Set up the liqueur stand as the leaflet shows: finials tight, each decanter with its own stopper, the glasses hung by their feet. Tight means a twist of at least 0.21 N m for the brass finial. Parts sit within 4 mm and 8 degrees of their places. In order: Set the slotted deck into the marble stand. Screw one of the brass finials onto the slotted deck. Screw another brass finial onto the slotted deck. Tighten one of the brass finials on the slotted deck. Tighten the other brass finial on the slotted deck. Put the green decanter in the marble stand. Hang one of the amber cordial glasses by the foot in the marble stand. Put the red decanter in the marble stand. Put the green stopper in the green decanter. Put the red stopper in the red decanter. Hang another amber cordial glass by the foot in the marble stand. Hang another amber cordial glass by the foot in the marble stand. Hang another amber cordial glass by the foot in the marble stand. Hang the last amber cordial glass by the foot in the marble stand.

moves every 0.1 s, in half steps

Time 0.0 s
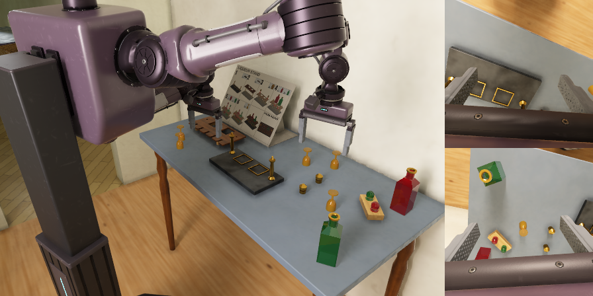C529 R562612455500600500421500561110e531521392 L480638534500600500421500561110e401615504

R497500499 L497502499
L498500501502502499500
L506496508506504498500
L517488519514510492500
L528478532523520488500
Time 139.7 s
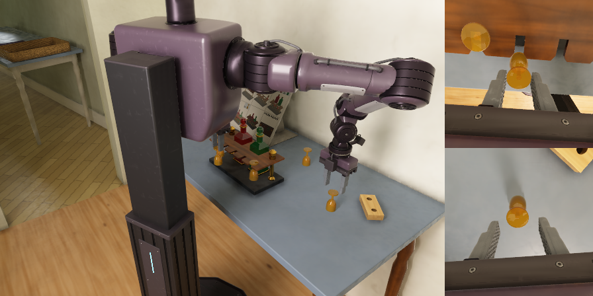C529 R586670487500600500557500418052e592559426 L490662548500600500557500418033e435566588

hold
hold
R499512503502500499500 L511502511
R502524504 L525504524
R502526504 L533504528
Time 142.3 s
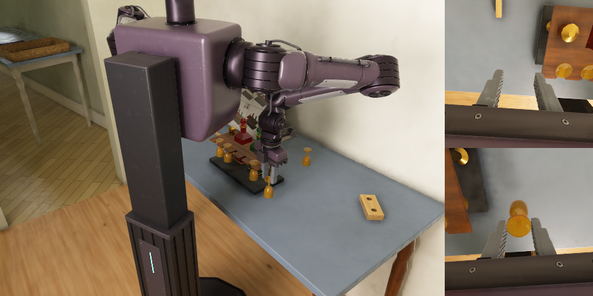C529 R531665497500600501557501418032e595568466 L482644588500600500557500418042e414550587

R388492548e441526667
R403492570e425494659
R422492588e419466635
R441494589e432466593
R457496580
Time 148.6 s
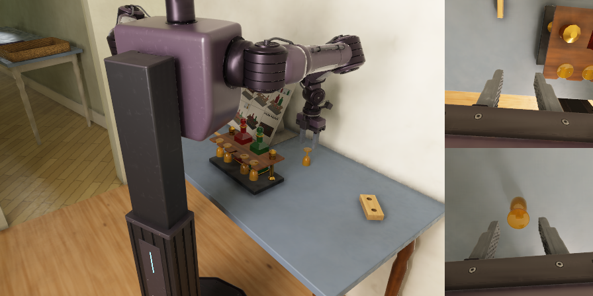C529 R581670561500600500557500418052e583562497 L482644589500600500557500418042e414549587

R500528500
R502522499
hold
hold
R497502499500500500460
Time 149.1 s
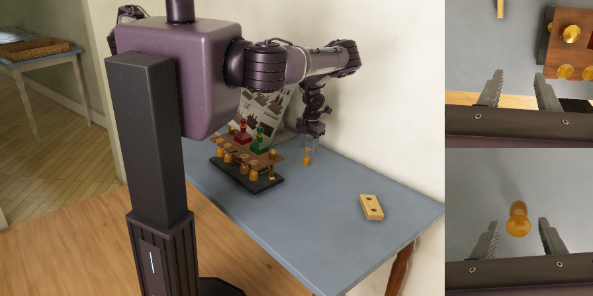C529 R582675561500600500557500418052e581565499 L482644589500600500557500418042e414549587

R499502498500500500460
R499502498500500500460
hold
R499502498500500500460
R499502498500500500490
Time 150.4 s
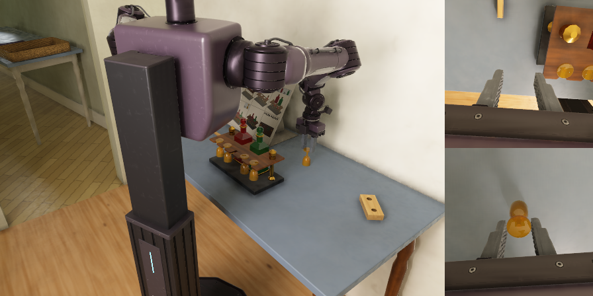C529 R581675561500600500557500418032e581565499 L482644589500600500557500418042e414549587

R498448496
R492416492
R484396483e519436473 Le500500500
R469390467e524432458
R453396448e521442452
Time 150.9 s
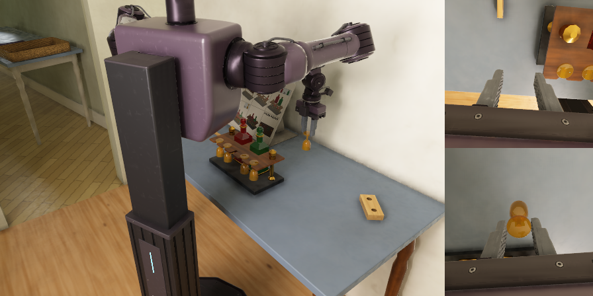C529 R578652558500600501557500418032e587551491 L482644589500600500557500418042e413549587

R438410434e521452446
R425424427e513446452
R412442424e504450464
R401456426e495452478 L499502498
R390474433e490464497
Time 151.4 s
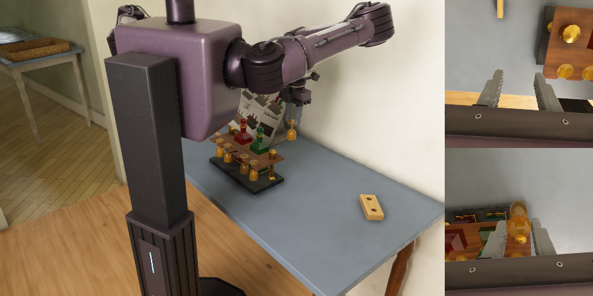C529 R557632539500600501557500418032e590537478 L482644588500600500557500418042e414549587

R384488438e485482521
R381498443e482494540
R378504446e473498556
R377506449e461500572
R376512456e445502587
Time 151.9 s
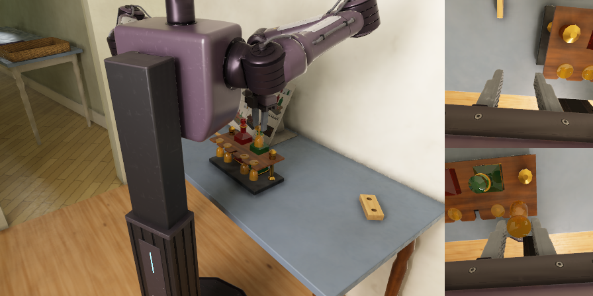C529 R528631525501600500557500418032e583534491 L482644589500600500557500418042e414549587

R384528487
R397548523
R423570555
R454586571
R475594560
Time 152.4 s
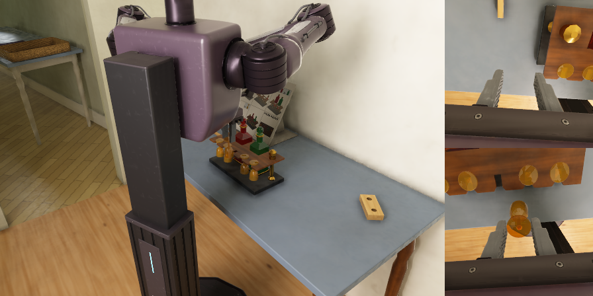C529 R501643529500600499557499418032e564545515 L482644589500600500557500418042e414549587

R488592539
R497572519
R502550506
R502526499
hold
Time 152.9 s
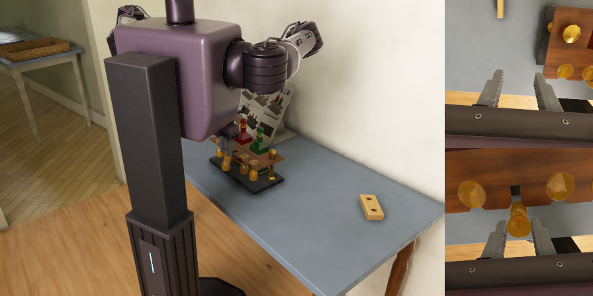C529 R498662537500600500557500418032e559556519 L482644589500600500557500418042e414549587

hold
hold
hold
R516502508
R531502518
R537502522
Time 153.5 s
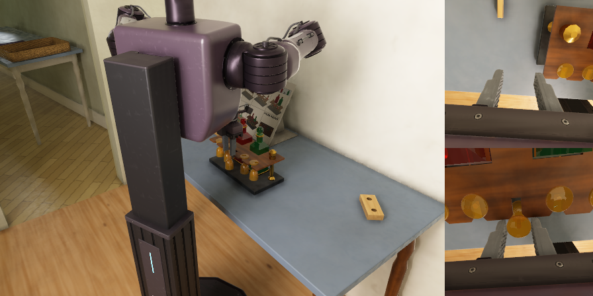C529 R502663540500600500557500418032e560555518 L482644589500600500557500418042e414549587

R535502522
R528504516
R520506511500500500510
R511506506499500498509
hold
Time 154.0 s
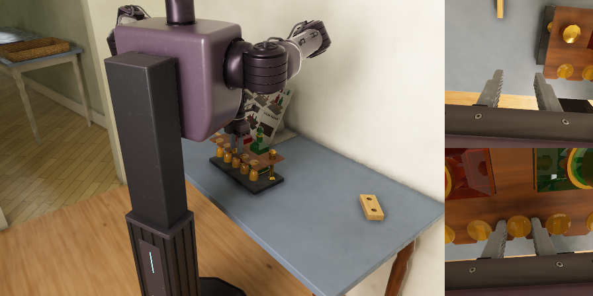C529 R508664544500600499557499418032e563554516 L482644589500600500557500418042e414549587

R499502498
hold
hold
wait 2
R505484491
R513470479
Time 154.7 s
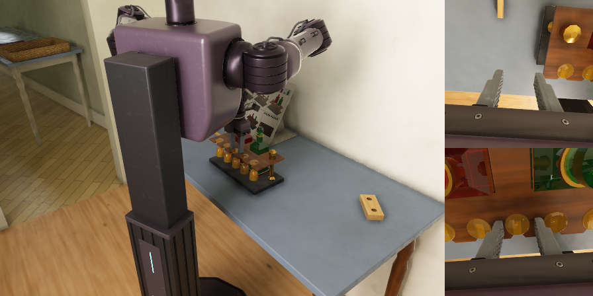C529 R509661543501600499557499418041e564554516 L482644589500600500557500418042e414549587

R532472457
R551480434
R563488418
R569492411
R575494413e569478411
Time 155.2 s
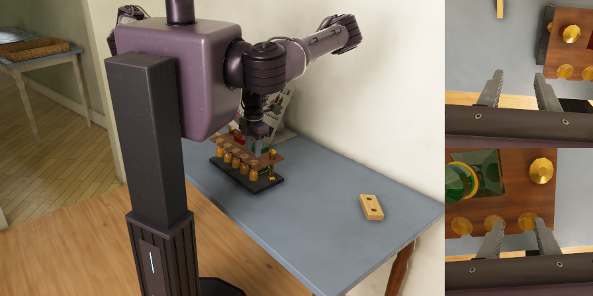C529 R525656523500600500557500418041e580549501 L482644589500600500557500418042e414549587

R581496419e566484397
R588496429500500500500e571514367
R595496437e564530344
R600496444e542534340
R599496453
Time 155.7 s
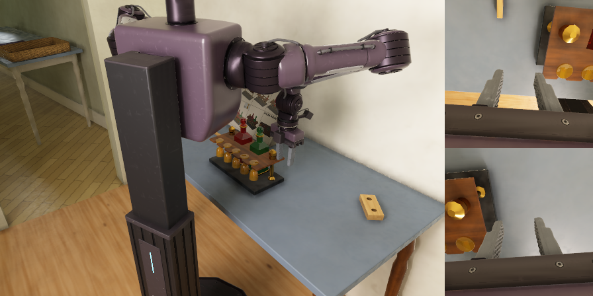C529 R548655507500600500557500418041e596552463 L482644588500600500557500418042e414549587

R592496460
R575496467
R553498476
R535500486
R517500493
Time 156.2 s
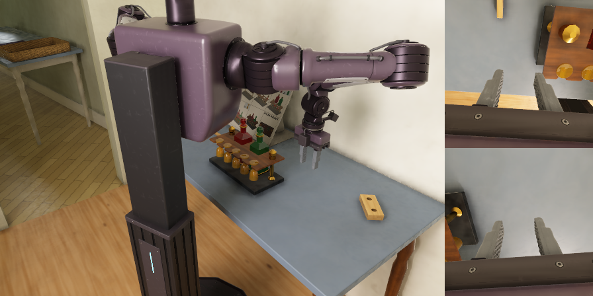C529 R567654499500600500557500418041e596554440 L482644588500600500557500418042e414549587

hold
hold
hold
R499502498
hold
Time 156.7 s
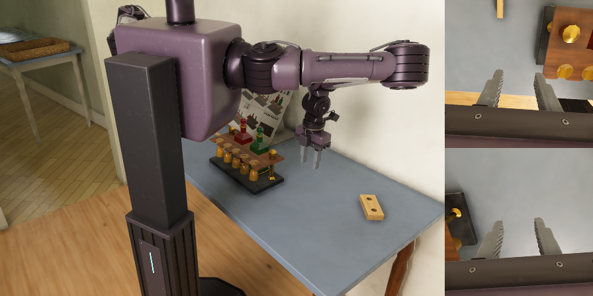C529 R567654499500600500557500418041e596554439 L482644588500600500557500418042e414549587

hold
hold
hold
hold
hold
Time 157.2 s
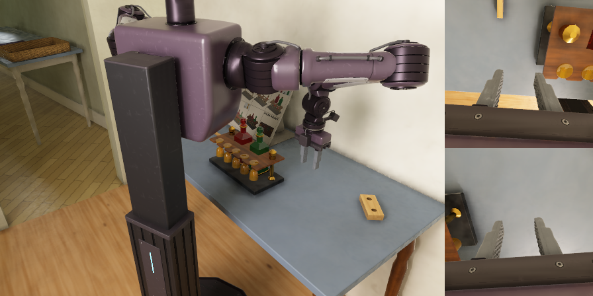C529 R567654499500600500557500418041e596554439 L482644588500600500557500418042e414549587

done
